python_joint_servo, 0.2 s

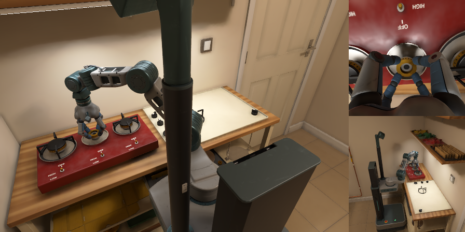R joints 7 -57 31 75 0 74 7, 519 322 104, 0 0 -100, 73 68 0, 46, tips 0 -34 155, 32 0 156, 0 31 155, -32 0 156. Torso joints 551. Base. Camera -341 304 711, 74 -35 -57, -45 -89 -3
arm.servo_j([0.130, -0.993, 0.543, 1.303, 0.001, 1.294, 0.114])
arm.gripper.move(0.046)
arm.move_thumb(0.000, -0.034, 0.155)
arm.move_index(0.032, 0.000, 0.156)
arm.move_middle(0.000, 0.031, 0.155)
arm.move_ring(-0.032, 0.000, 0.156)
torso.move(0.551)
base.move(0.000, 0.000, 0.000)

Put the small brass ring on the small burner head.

arm.servo_j([0.128, -0.991, 0.542, 1.300, 0.000, 1.297, 0.114])
arm.gripper.move(0.053)
arm.move_thumb(0.000, -0.039, 0.155)
arm.move_index(0.037, 0.000, 0.156)
arm.move_middle(0.000, 0.035, 0.155)
arm.move_ring(-0.037, 0.000, 0.156)
